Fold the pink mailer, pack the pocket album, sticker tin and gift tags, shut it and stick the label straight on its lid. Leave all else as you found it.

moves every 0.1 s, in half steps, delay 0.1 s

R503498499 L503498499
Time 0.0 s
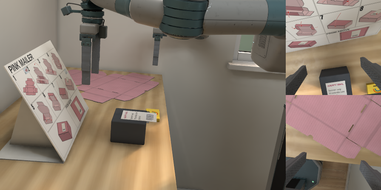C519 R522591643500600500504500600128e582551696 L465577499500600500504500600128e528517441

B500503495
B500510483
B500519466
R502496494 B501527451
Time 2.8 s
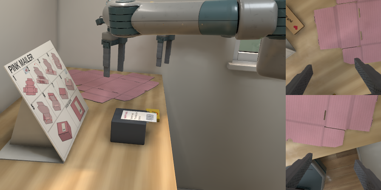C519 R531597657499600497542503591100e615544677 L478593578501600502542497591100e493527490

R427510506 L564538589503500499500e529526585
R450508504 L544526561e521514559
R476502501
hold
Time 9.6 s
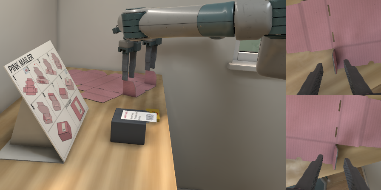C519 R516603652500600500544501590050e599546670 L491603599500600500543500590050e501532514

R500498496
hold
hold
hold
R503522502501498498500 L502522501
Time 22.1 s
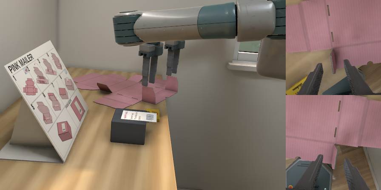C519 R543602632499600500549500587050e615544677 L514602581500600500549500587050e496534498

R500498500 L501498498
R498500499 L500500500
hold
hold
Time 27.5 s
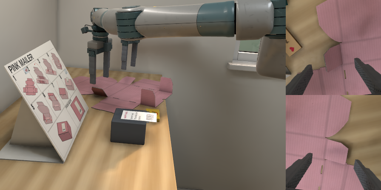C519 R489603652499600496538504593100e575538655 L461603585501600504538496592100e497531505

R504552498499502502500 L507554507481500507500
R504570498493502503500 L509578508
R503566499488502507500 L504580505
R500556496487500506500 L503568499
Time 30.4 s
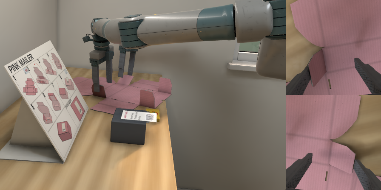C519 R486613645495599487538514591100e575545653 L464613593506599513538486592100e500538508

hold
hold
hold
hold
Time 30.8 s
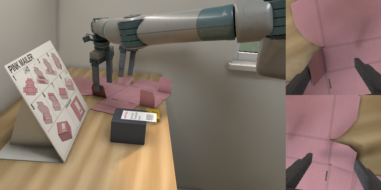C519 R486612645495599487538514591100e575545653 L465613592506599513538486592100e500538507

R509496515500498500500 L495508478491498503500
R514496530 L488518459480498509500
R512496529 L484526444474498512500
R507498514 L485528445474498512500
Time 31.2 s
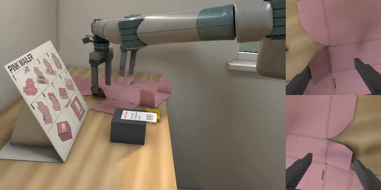C519 R487612648495599487537514592100e576544654 L463615588503600506537494593100e500538508

L490532460480500509500
L495534478
L501528491
R502502497 L502520497
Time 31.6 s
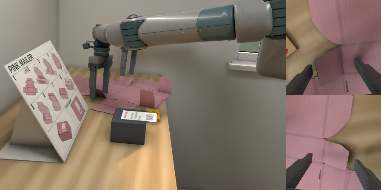C519 R487612649495599487537514592100e577544654 L461621582498600495537505593100e501539510

R501520491
R498540484
R494538477 L502504497
R490518472
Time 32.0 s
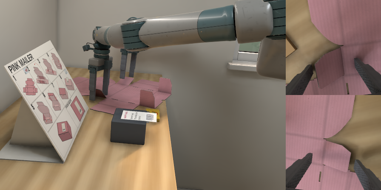C519 R487617648495599487537514592100e576545653 L461622582498600495537505593100e501540511

R490488472
R492470471
R490462467
R488462464
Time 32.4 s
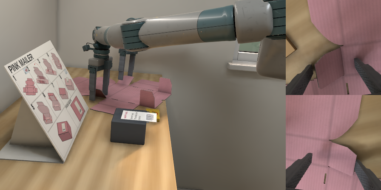C519 R486615644495599488537513592101e575546652 L461622582498600495537505593099e501540510

R485466460
R487468461499500502490
R489470465497500501500
R491474470493500503480
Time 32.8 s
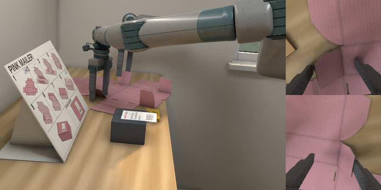C519 R483610638495599488537514592091e573543650 L461622582498600496537505593100e501540510

R491484470484500506500
R489500469474500512480
R491514470467500514500
R492524476465500513489
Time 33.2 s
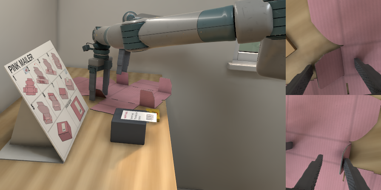C519 R481608633491597477536525590051e573544650 L461622582498600496537505593100e501540510

R494530477472500510500
R494536477480500509490
R496540481
R498540489496500502500
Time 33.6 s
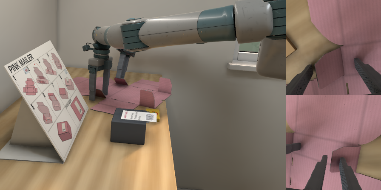C519 R480614629485591462534541585030e575550650 L461622582498600496537505593100e501540510

R499532494
R502522497
R502510497
R504498500503500499506
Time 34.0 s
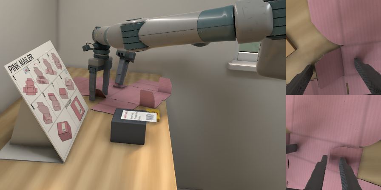C519 R479619628484591461534542584029e575553648 L461622582498600496537505593100e501540510

R509470513509500497500
R515438531519500493509
R521416552526500488500
R528414563533500486540
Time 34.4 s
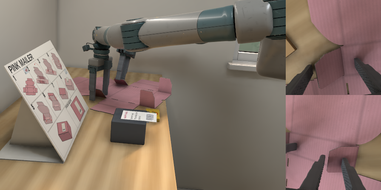C519 R481613631486593467535535587040e575551650 L461622583498600496538505593100e501540510

R529424566542500482540e478438500
R528444563548500481530e472444492
R523494553545500482500e471472479
R517546540536500485500
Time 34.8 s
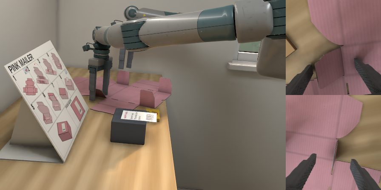C519 R485601643496600492537509592097e574540653 L461622582498600496537505593100e501540510

R511588524523500491500
R506600509
R503584502
R504560498
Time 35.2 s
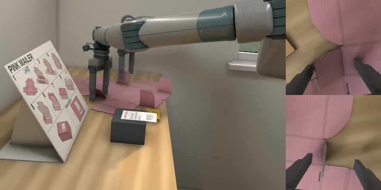C519 R487616647502600504537495593100e571542649 L461622583498600496537505593100e501540510

R501534498
R501520498
R501510498
hold
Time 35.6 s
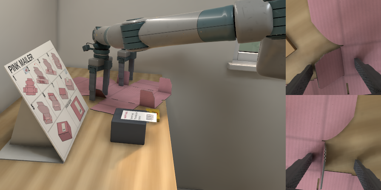C519 R487622647502600505537495593100e571546647 L461622582498600496537505593100e501540510

R503502499501500498500
hold
hold
L505482503509498497500
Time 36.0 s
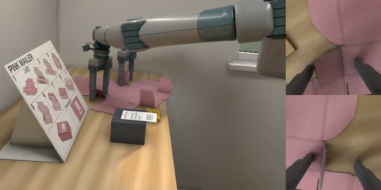C519 R487622647502600504537495593100e571546647 L461622582498600496537505593100e501540510

L506460509520498491500e484488466
L507442514528500490500e478482450
L510440518526500488500
L510458521519500493500
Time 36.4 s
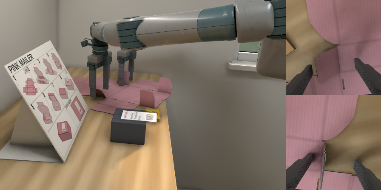C519 R487622647502600504537496593100e571546647 L462616584503600507537492593100e499539505

L513478525
L514488526
L514486526
L513482525
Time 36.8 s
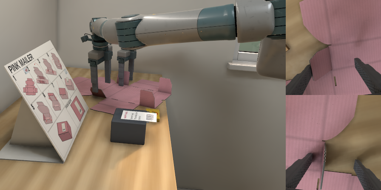C519 R487622647502600504537495593100e571546647 L464611589505599513537486592100e498537503

L512482522501500498490
L510480521
L511480524506500499470
L512490526516500494500
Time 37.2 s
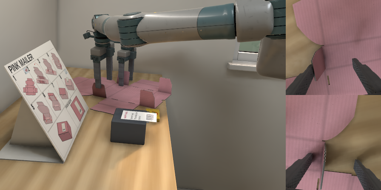C519 R487622647502600504537495593100e571546647 L466608593506599513537486592075e499536507

L513502528528500490480
L513514525535500487500
L511522519535500487490
L510530518528500490500
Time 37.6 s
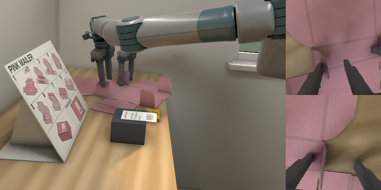C519 R487622647502600504537495593100e571546647 L467609598512595528535469588040e499540503

L510536518522500492490
L509540515
R503498499 L506540509
R503476499 L502532504
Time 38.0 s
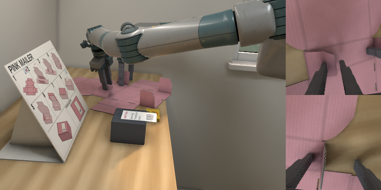C519 R487622647502600504537495593100e571546647 L469616601516591539534458584030e500547500

R503448499 L502522501
R503412499 L503510499
R507394500500500500461 L503498495499500502505
R526396507499500502500 L497470482491500503500e491470506
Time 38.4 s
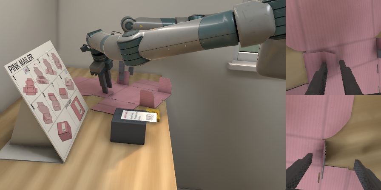C519 R487613647502600505537495593100e571542649 L469619602516591539534458584030e501550501

R550414518497500501500 L489440465481500507509
R579448532494500501500 L480416447474500512500
R598480539492500502500e589514569 L479412432467500514520
R608504546492500502500 L485420412463500514500
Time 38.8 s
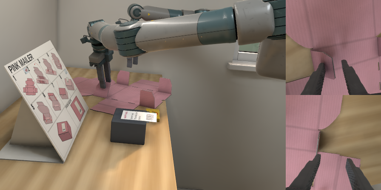C519 R496599651501600503537497593061e578536658 L466609596511595529535469588055e498542500

R610514547492500502500 L497432398463500514500
R608516546492500502500 L515460384472500510500
R603514540492500502500 L527488373482500505500e479488403
R574508526493500500500 L538508367489500502500e484504385
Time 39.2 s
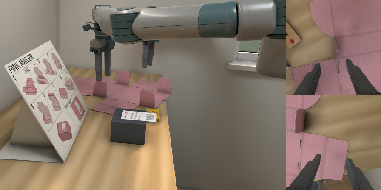C519 R515602660499600499537502593061e598540671 L466599578503599510537490592060e494532493

L543514366493500500500e490508379
L544516369493500500500e497508379
L540516376
L530512412
